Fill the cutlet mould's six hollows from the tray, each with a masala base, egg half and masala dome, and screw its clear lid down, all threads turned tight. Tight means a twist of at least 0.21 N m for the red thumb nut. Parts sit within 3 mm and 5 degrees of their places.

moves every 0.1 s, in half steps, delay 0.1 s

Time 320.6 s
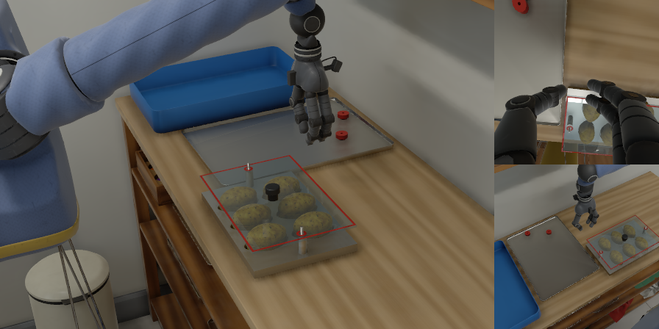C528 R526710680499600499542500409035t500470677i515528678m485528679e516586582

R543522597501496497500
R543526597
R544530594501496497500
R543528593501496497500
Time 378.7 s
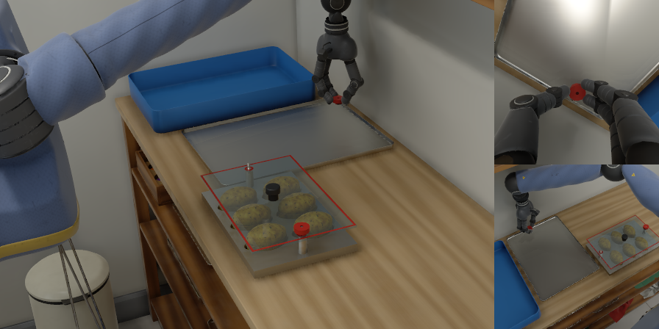C528 R545721747501600500417501556020t500477676i515517678m485522678e499604649

R476492467500464500500t500516494i500488495m500487496e509466468
R474492467499464503500t500514495i500489496m500488497
R474492467499464503500t500516494i500488495m500487496
R474492467500464500500
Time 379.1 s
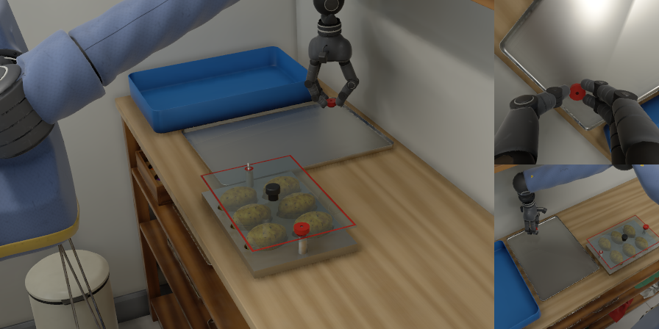C528 R541720740500600500406500534020t500477676i515516678m485522678e501598643

R475492465500464500500
R476492467500464500500t500514495i500490496m500488496
R474494467498464501500t500515494i500488495m500487495
R474494467498464501500t500516493
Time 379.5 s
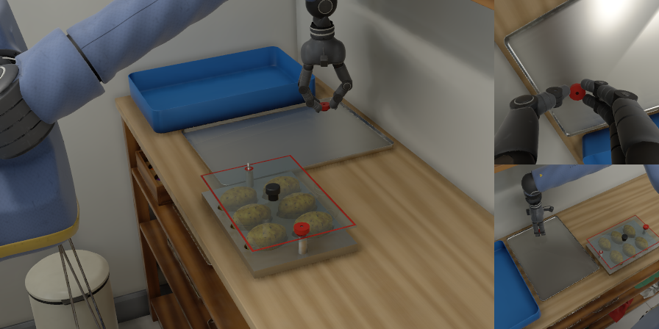C528 R535719732501600500400501503020t500477676i515516678m485522678e502589633

R475492469500464500500
R474492467501464502500t500516494e497472477
R474492467498464501500
R477492468498464501500
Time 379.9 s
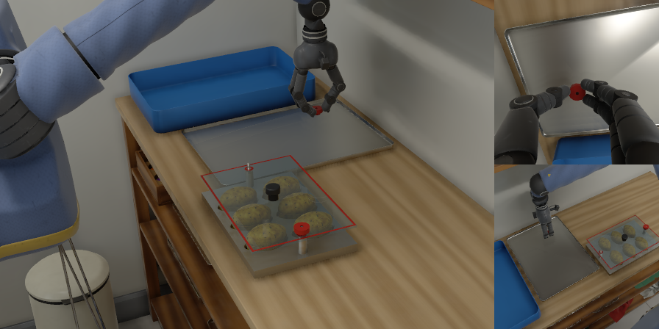C528 R530718724500600500403500476019t500477676i515516678m485522678e501581627

R476492471500464500500
R475494469500464500500
R474492467498464501500e512496470
R474492467499466503500e516502466
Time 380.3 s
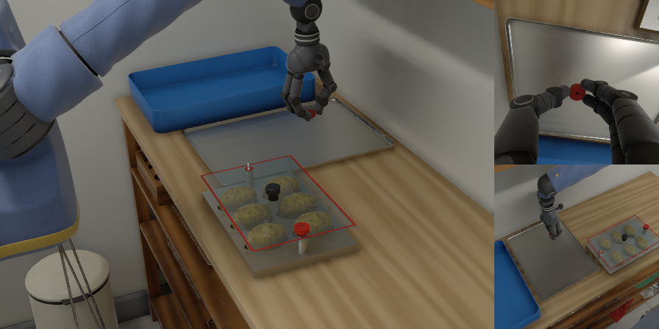C528 R525716717501600500414501450019t500477676i515516678m485522678e502576621

R474494467500466500500e506492472
R474494467500464500500t500514495i500490496m500488496
R475492469498464501500t500512496i500491497m500490497
R475492469498464501500t500513495i500490496m500489496
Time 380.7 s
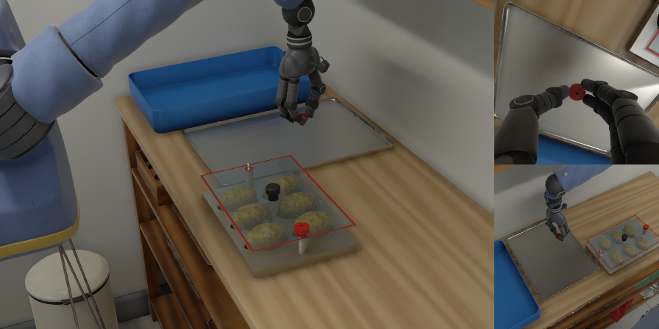C528 R520716710500600500430500428020t500477676i515516678m485522678e501572615

R475492469500464500500t500515495i500489496m500487496e510498470
R477492468500464500500t500516494i500488495m500486495e516506464
R476494467498464501500
R474494467498464501500
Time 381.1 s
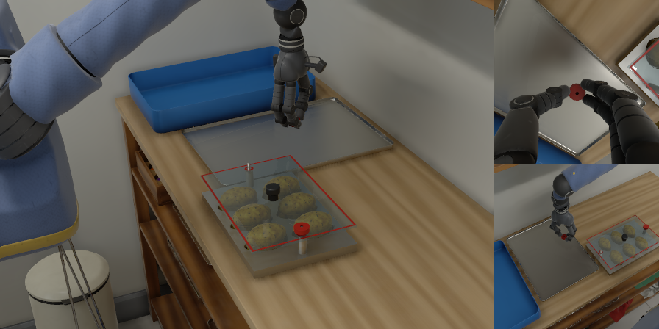C528 R515715702500600500453500412019t500477676i515516677m485522678e502570608

R473492470500464500500
R474492467500464500500
R474492467498464501500t500514495i500490496m500488496
R475492469498466501500t500516494i500488496m500486495e510502470
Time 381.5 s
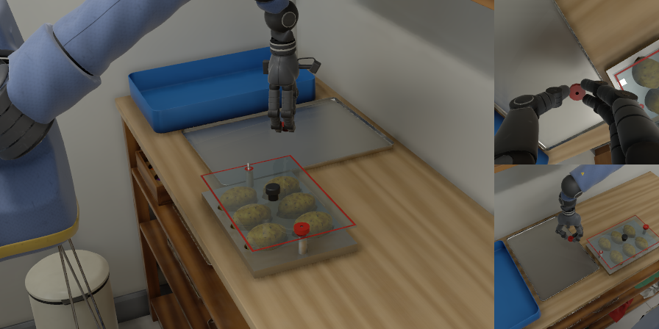C528 R510713695500600500479500402019t500477676i515516677m485522678e500565603

R474494467500464500500e516510464
R476494467500464500500e506498467
R474492467498464501500
R472492468498464501500
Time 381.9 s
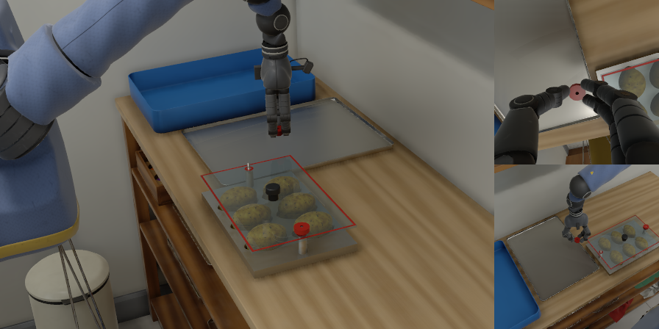C528 R506712688500600500503500400019t500477676i515516678m485522678e502565597

R472492468500464500500
R474492467500464500500
R473494465498464501500
R473494465498464501500e510506466
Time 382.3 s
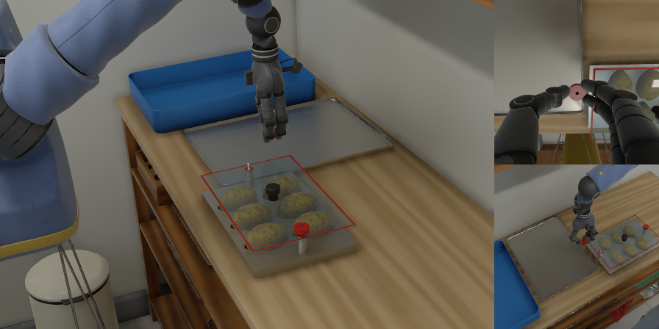C528 R500711680500600500533500406019t500477676i515516678m485522678e499560590

R474492467500464500500e515514457
R475494465500464500500
R474492467498464501500
R472492468498464501500
